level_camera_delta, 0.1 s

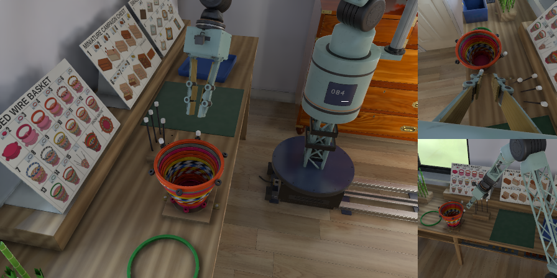R -37 602 831, -17 85 -50, -89 9 45, 27. Base. Camera 859, 0 66 75, 100 0 0

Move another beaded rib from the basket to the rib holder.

R509501496492491506500 B500500500
